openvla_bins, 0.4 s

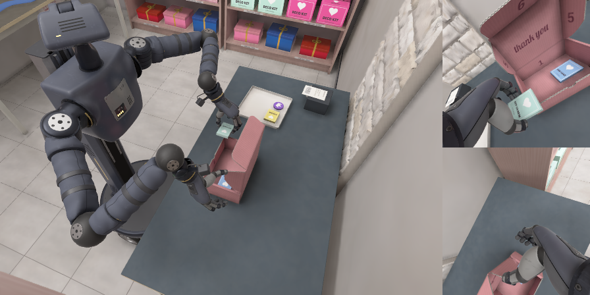R 7 125 828, 68 -3 73, -4 100 9, 81, tips 15 -1 124, 21 95 125, 4 95 125, -13 94 122, -28 95 107. L 27 -86 1150, -4 67 74, -92 -31 23, 50, tips 15 -10 125, 23 -75 125, 6 -75 126, -10 -41 60, -22 -41 54. Base. Camera 987, 1 -60 -80

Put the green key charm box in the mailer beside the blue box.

128 128 128 128 128 128 214 128 128 128 128 128 128 128 128 128 128 128 128 128 128 128 116 182 92 139 133 120 93 128 128 128 128 128 128 128 128 128 128 128 128 128 128 128 128 128 128
